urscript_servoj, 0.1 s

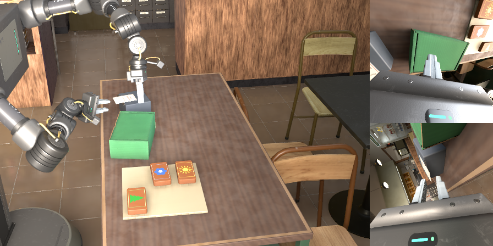R joints 54 30 -100 124 19 -43 -36, 456 45 948, 56 77 -32, -25 -21 -95, 24. L joints 104 4 -111 75 -52 21 -16, 606 -28 1010, 6 -35 -94, -7 -94 35, 0. Torso joints 758. Base. Camera 742 -1604 1824, 2 86 -50, 100 -2 0
servoj([0.9417, 0.5177, -1.7447, 2.1625, 0.3387, -0.7462, -0.6212]) # right
rq_move(199) # right
servoj([1.8147, 0.0702, -1.9440, 1.3011, -0.9076, 0.3677, -0.2706]) # left
rq_move(255) # left
set_torso([0.758])
set_base([0.000, 0.000, 0.0000])

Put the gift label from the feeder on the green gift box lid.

servoj([0.8462, 0.4533, -1.7146, 2.0873, 0.4677, -0.6768, -0.7214]) # right
servoj([1.8156, 0.0640, -1.9470, 1.2939, -0.9112, 0.3704, -0.2707]) # left
rq_move(254) # left
set_base([0.000, 0.000, -0.0002])
